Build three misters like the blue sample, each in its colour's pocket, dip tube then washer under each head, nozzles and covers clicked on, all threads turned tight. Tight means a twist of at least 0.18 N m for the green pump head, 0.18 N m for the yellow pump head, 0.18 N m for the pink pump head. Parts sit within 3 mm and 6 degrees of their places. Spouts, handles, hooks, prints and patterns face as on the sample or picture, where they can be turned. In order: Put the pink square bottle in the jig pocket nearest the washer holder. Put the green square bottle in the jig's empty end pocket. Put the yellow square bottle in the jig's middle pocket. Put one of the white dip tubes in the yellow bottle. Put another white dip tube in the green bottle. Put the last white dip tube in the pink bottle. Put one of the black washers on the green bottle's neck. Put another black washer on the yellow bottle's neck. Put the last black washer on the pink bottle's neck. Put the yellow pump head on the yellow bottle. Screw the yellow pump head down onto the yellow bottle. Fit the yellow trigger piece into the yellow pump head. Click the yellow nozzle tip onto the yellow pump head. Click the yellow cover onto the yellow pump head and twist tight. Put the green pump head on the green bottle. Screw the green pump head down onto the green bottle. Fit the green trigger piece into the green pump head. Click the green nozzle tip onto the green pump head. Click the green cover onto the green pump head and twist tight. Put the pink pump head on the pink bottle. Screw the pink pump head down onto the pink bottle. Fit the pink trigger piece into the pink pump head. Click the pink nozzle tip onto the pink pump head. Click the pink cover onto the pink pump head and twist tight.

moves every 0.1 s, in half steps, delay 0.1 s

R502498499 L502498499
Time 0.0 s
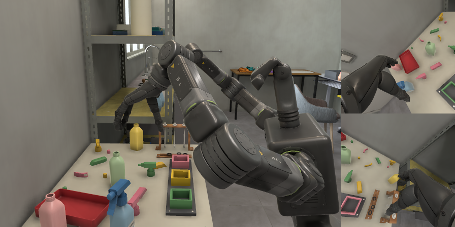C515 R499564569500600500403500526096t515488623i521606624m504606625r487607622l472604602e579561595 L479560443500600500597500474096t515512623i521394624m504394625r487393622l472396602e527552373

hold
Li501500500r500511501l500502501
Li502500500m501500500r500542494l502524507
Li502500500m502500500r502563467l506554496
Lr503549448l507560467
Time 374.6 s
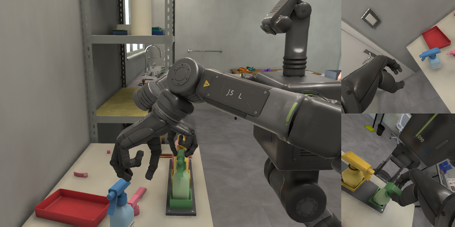C515 R510591467502600499600498505020t519527625i523563626m506561625r490543556l478542551e510538534 L484567384500600500600500497027t515474625i524432626m506432625r490459566l479461559e565531330

Rm500496498
Rt499512497
Rt499512497
hold
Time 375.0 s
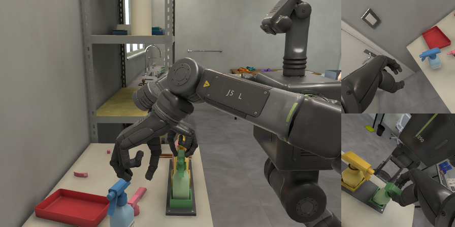C515 R510591467502600499600498505020t517527624i523563626m506562625r490543556l478542551e510538534 L484567384500600500600500497027t515474625i524432626m506432625r490459566l479461559e565531330

hold
hold
Rt499507499i500496499m500497499
R502496502t500501500i500499500m500499500
Rt500499500i500501500m500501500
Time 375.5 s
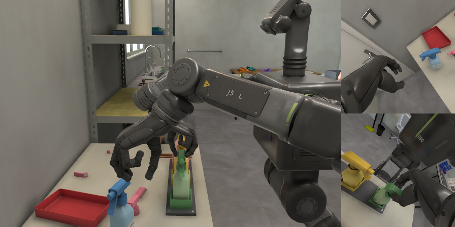C515 R510591467502600499600498505021t517526625i524563626m506562625r490543556l478542551e510538534 L484567384500600500600500497027t515474625i524432626m506432625r490459566l479461559e565531330

R502494502t500499500i500502500m500502500
R502484502t500499500i500502500m500502500
R500472502t500498500i500503500m500503500
R492458500498502500500t500494500i500508500m500508500r500499502l500498502
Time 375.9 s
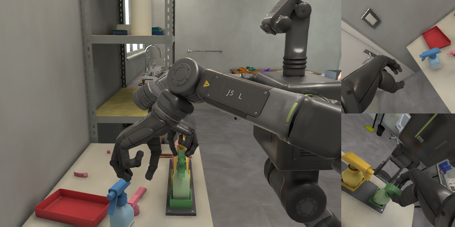C515 R510590467502600499600498505025t517525625i524565626m506564625r490543556l478542551e510538534 L484567384500600500600500497027t515474625i524432626m506432625r490459566l479461559e565531330

R480454497496504500500t499491500i500512500m500512500r500497504l500499503
R450470488494510500500t499493500r500498506l501498506e499488482
R421494479490516502500r500499504l500500504e493502464
R403530473488522502500l500500502e491526458
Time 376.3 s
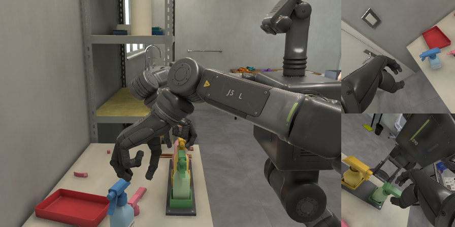C515 R505582466502600497600498502044t516517625i524576626m506576625r490540560l478540554e510535532 L484567384500600500600500497027t515474625i524432626m506432625r490459566l479461559e565531330

R401558473484526503500r500500502l500500502e491544462
R405580475482528505500e495552468
R413590479480528507500r500500502e495558470
R427596482482526509500r500500502l500500501e497560472
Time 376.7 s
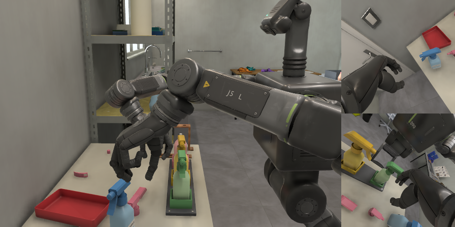C515 R483594459499599485599498483047t516516625i524578626m506577625r490540564l478540558e508545523 L484567384500600500600500497027t515474625i524432626m506432625r490459566l479461559e565531330

R441598484486524506500r500500502e501560470
R458586489490518506500i500499500
R476564493494510504500l501499501
R490534498
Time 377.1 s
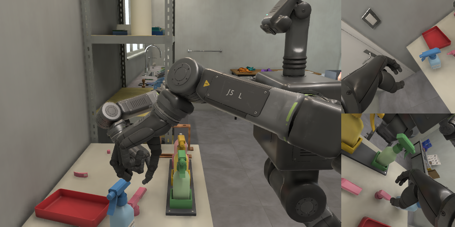C515 R472612456493597478595499469047t515516625i524577626m506577625r490540566l478540559e509555518 L484567384500600500600500497027t515474625i524432626m506432625r490459566l479461559e565531330

R498512500498502502500
R502500502
hold
hold
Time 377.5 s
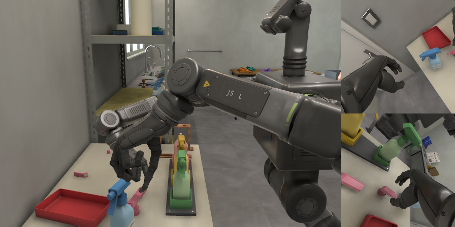C515 R471615456492597477595500468047t515516625i524577626m506577625r490540566l479539559e509556518 L484567384500600500600500497027t515474625i524432626m506432625r490459566l479461559e565531330

R502512502t500506500i500493500m500494500
R502528502t500512500i500487500m500489500
R502542502t499513500i500486500m500488500
R502542502t499512500i500490500m500488500
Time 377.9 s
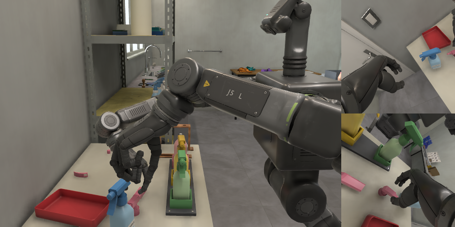C515 R471619456492597477595500468029t515524625i524567626m506569625r490540566l479539559e509559517 L484567384500600500600500497027t515474625i524432626m506432625r490459566l479461559e565531330

R502538502t500505499i500493499m500495500
R502528500t500505500m500495500
R502516502t501504499i500497499m500498499
R502506502t501512497i499495499m500495498r500500498l500500498
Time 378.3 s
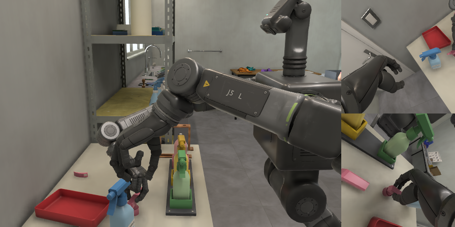C515 R471626456492597477595500468015t514530625i524560625m507561626r490540566l479539559e510562515 L484567384500600500600500497027t515474625i524432626m506432625r490459566l479461559e565531330

Rt502518494i499492498m499493497r500500497
Rt503519494i498492497m499493497r500500497l501500497
Rt503518494r500500497
Rt503517494r500500497l501501498
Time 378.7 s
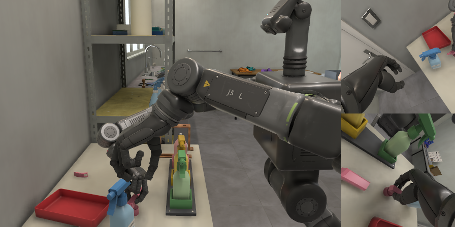C515 R471626456492597477595500468013t514532625i524559625m506561625r490540563l479539557e510563515 L484567384500600500600500497027t515474625i524432626m506432625r490459566l479461559e565531330

Ri499491497r500500497l500500498
R502492502
R502476502r500500497l500500498
R504454514500510500500e493470542
